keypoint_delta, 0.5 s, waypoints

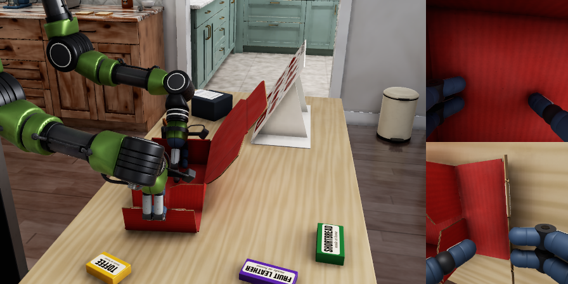R -115 524 832, 3 93 37, -6 37 -93, 30, tips 0 -28 130, 12 19 126, -12 19 126. L -95 585 1108, 1 100 1, -8 1 -100, 65, tips 0 41 141, 12 -40 142, -12 -41 142. Base. Camera 600, 0 41 91, 100 0 0

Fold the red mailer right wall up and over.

R499522501502475543499507503t500492503i500520509m500519510 L498509499500501497500498510t500507501i500498501m500501501 B500500500
